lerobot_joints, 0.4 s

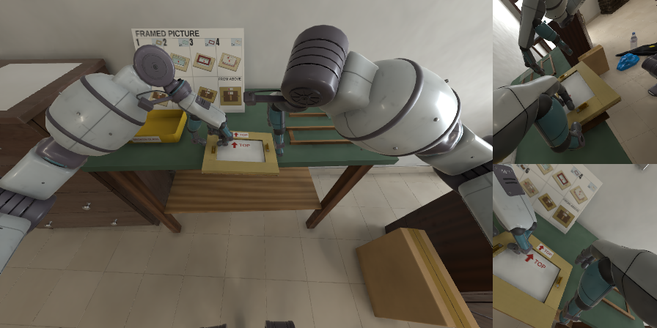R joints 101 43 -57 134 47 -108 69, 636 -114 90, 0 -6 -100, 100 -2 0, 110, tips 21 -7 154, 30 123 155, 6 123 154. L joints 92 40 -47 110 90 -88 -34, 662 87 35, 1 6 -100, 6 100 6, 18, tips 25 -30 135, 26 -82 136, 9 -56 80. Torso joints 271. Base. Camera 257 -4 414, 64 -3 -77, -5 -100 0
{"right_j1.pos": 101.4, "right_j2.pos": 43.5, "right_j3.pos": -56.5, "right_j4.pos": 133.5, "right_j5.pos": 47.1, "right_j6.pos": -108.4, "right_j7.pos": 69.5, "right_grip.pos": 93, "right_thumb_x.pos": 20.9, "right_thumb_y.pos": -7.4, "right_thumb_z.pos": 153.5, "right_index_x.pos": 29.9, "right_index_y.pos": 123.2, "right_index_z.pos": 154.9, "right_middle_x.pos": 5.8, "right_middle_y.pos": 123.4, "right_middle_z.pos": 154.4, "left_j1.pos": 92.5, "left_j2.pos": 40.3, "left_j3.pos": -46.7, "left_j4.pos": 110.2, "left_j5.pos": 90.0, "left_j6.pos": -88.0, "left_j7.pos": -33.8, "left_grip.pos": 15, "left_thumb_x.pos": 24.9, "left_thumb_y.pos": -30.3, "left_thumb_z.pos": 134.6, "left_index_x.pos": 25.9, "left_index_y.pos": -82.0, "left_index_z.pos": 136.4, "left_middle_x.pos": 8.7, "left_middle_y.pos": -55.9, "left_middle_z.pos": 79.6, "t1.pos": 270.6, "forward.pos": 0.0, "left.pos": 0.0, "turn_left.pos": 0.0}

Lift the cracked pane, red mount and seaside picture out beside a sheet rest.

{"right_j1.pos": 110.7, "right_j2.pos": 37.5, "right_j3.pos": -67.9, "right_j4.pos": 130.6, "right_j5.pos": 48.5, "right_j6.pos": -110.5, "right_j7.pos": 75.9, "right_grip.pos": 93, "right_thumb_x.pos": 21.0, "right_thumb_y.pos": -7.3, "right_thumb_z.pos": 153.6, "right_index_x.pos": 29.8, "right_index_y.pos": 123.1, "right_index_z.pos": 155.0, "right_middle_x.pos": 5.8, "right_middle_y.pos": 123.4, "right_middle_z.pos": 154.4, "left_j1.pos": 87.8, "left_j2.pos": 42.0, "left_j3.pos": -44.0, "left_j4.pos": 109.8, "left_j5.pos": 92.3, "left_j6.pos": -83.0, "left_j7.pos": -37.0, "left_grip.pos": 3, "left_thumb_x.pos": 24.1, "left_thumb_y.pos": -43.3, "left_thumb_z.pos": 129.4, "left_index_x.pos": 28.5, "left_index_y.pos": -66.2, "left_index_z.pos": 129.3, "left_middle_x.pos": 8.8, "left_middle_y.pos": -56.0, "left_middle_z.pos": 79.2, "t1.pos": 271.2, "forward.pos": 0.0, "left.pos": 0.0, "turn_left.pos": 0.0}
